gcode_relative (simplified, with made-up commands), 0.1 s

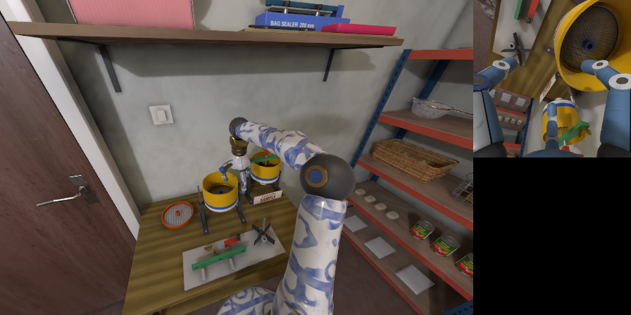R 533 -57 1160, 5 -1 -100, 100 -2 5, 98, tips 0 -63 147, 47 27 147, -47 27 147. Base. Camera 25 123 1621, 80 -27 -53, -32 -95 0

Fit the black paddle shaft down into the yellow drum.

G91 G1 X-6.9 Y-5.8 Z-1.9 A0.0 B0.0 C1.0 S78.7
M100 (thumb) 0.0 2.2 0.1
M100 (index) -2.8 -1.7 0.0
M100 (middle) 2.9 -1.7 0.0
